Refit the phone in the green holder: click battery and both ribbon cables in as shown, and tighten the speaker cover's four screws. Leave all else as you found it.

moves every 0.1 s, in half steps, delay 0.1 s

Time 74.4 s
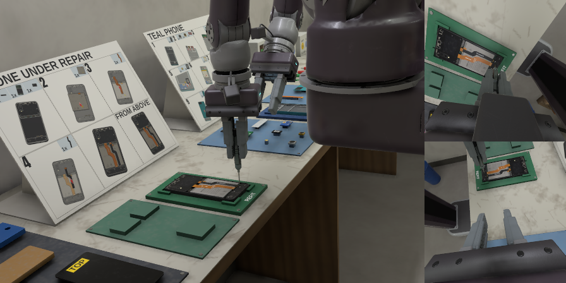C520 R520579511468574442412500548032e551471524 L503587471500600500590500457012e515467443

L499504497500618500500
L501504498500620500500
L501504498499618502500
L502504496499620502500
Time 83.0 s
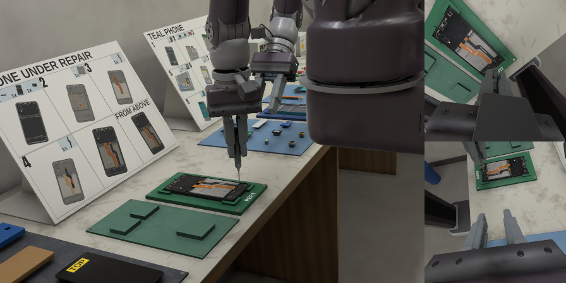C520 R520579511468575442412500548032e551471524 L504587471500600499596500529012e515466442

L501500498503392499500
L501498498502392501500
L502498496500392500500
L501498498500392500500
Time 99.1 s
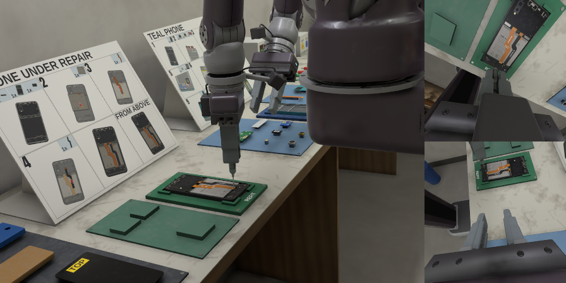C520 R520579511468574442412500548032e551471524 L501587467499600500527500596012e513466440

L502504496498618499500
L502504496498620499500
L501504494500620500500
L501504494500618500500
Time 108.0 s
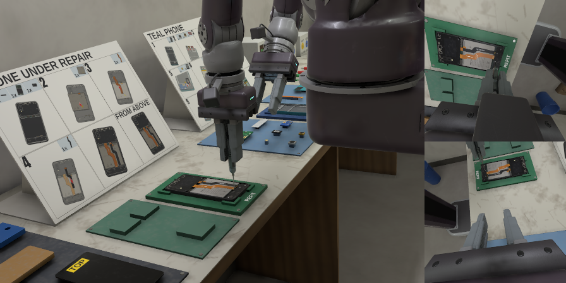C520 R520579511468574442412500548032e551471524 L501587466500600500593500464012e512465440

L501498498500392500500
L502498496500392500500
L503498497502392501500
L503498499502394501500
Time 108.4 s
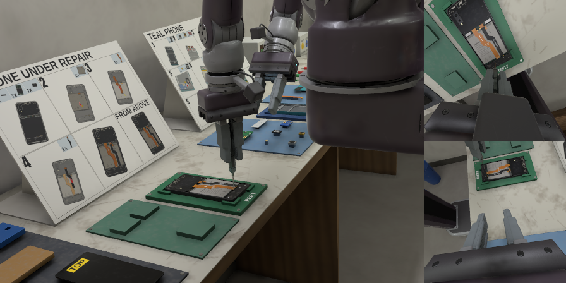C520 R520579511468574442412500548032e551471524 L501587466500600500590500544012e512465440

L501500498501392498500
L501500498501392498500
L501498498500394500500
L501498498500392500500
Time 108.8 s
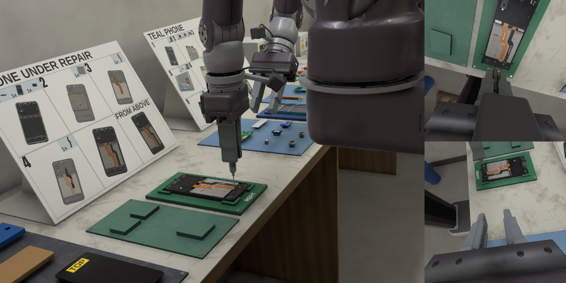C520 R520579511468575442412500548032e551471524 L501587467500600499518501598012e513465440

L501498498502392501500
L499498497502392501500
L499498497500392500500
L501500498500392500500
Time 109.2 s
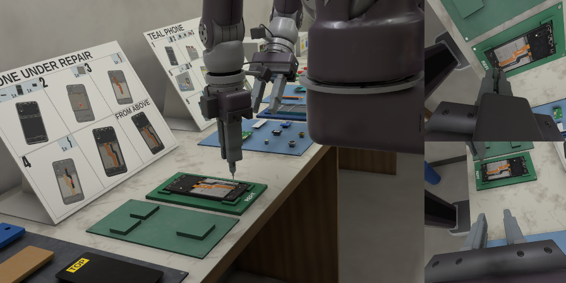C520 R520579511468574442412500548032e551471524 L501587467500600500448500585012e513465440

L501500498502392501500
L501498498502394501500
L499498497500400500500
L499500497500438500500
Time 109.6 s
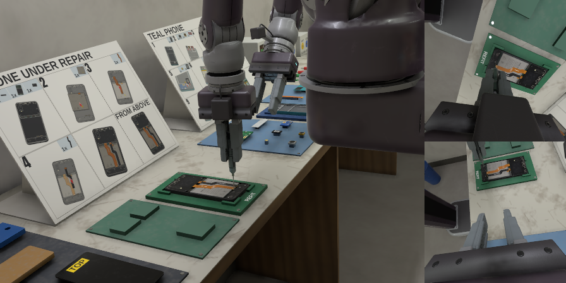C520 R520579511468574442412500548032e551471524 L500587467500600500401500511012e512466440

L501502498500480500500
L502504496
L502506496500508500500
L502506494500550500500
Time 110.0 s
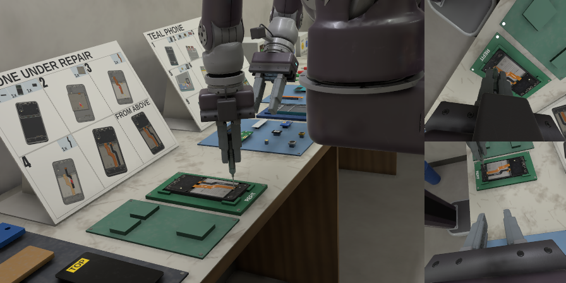C520 R520579511468575442412500548032e551471524 L500587467500600500400500504012e512466441

L502506494500596500500
L502506494500614500500
L502506494500618500500
L502506494498620499500
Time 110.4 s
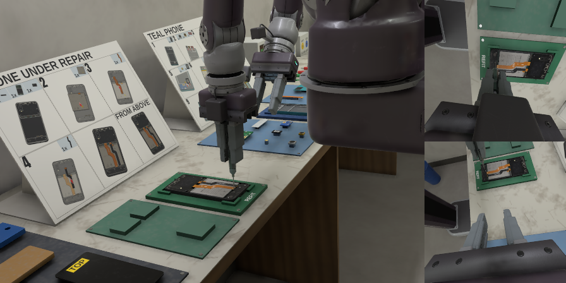C520 R520579511468574442412500548032e551471524 L501587467499600500425499566012e512466440

L502506494498618499500
L502506496498620499500
L501506494500620500500
L501506494500618500500
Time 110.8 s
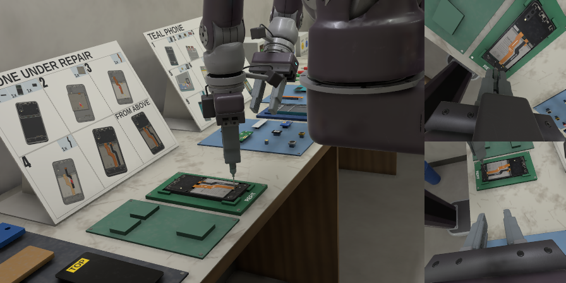C520 R520579511468574442412500548032e551471524 L501587467500600500516500599012e512466440

L502506494499618502500
L502506496497620501500
L500506496498618499500
L501506494500620500500
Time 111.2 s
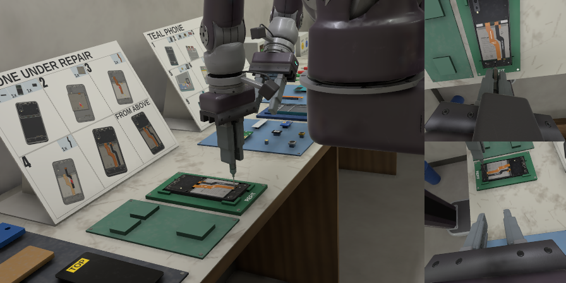C520 R520579511468574442412500548032e551471524 L501587466500600500581500559012e513466440

L501506494500620500500
L501506494499618502500
L500506496499618502500
L502506496497620501500
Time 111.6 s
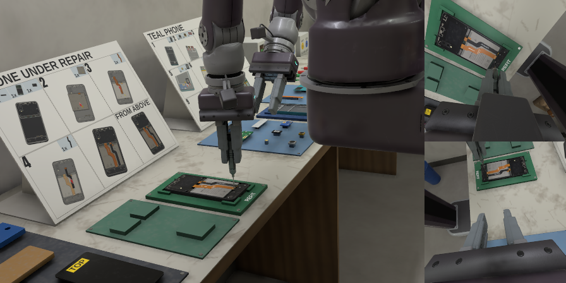C520 R520579511468574442412500548032e551471524 L501587466500600501593501462012e512466440

L502506496497620501500
L500506496500620500500
L500506496500618500500
L500506496500620500500
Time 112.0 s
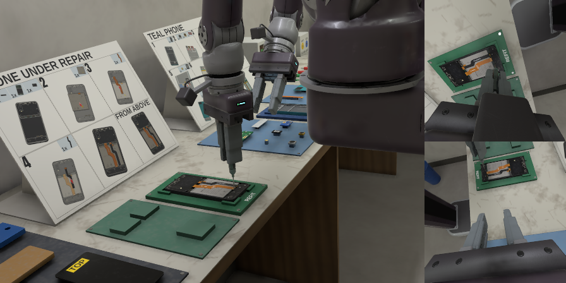C520 R520579511468574442412500548032e551471524 L500587466500600500539500408012e512466440

L502506496500622500500
L502506496500620500500
L502506496499610502500
L502506496500568500500
